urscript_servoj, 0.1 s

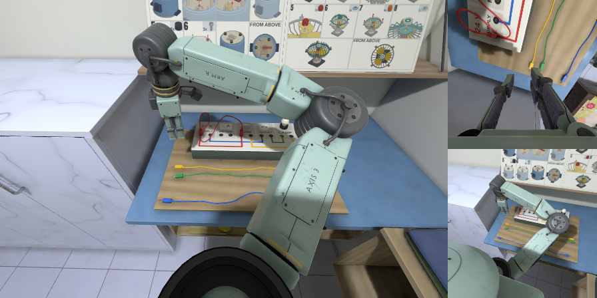R joints 39 106 -69 111 -75 97 152, 660 160 995, 16 7 -99, -96 -24 -17, 32. Torso joints 616. Base. Camera 237 2 1347, 70 2 -72, 2 -100 0
servoj([0.6787, 1.8485, -1.2130, 1.9321, -1.3129, 1.6853, 2.6481])
rq_move(188)
set_torso([0.616])
set_base([0.000, 0.000, 0.0000])

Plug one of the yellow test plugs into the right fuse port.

servoj([0.6791, 1.7950, -1.2803, 1.9495, -1.3017, 1.6351, 2.7817])
set_base([0.000, 0.000, -0.0001])
